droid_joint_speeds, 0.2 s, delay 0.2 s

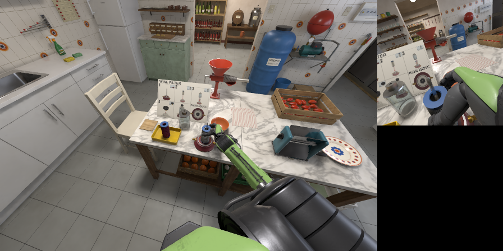R joints -5 33 100 -42 103, 545 -371 945, 69 32 -64, 43 -91 0, 61, tips 15 8 125, 24 84 125, 6 85 125, -10 42 59. Torso joints 812. Base. Camera 121 -35 1566, 61 -30 -74, -44 -90 0

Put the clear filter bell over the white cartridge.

[-0.21, 0.25, 0.28, -0.13, 0.30, 0.23, 0.000, -0.020, 0.000, 0.000, 0.025, 0.000, 0.000, 0.020, 0.000, 0.000, 0.000, 0.000, 0.000, 0.000, 0.000, 0.00]
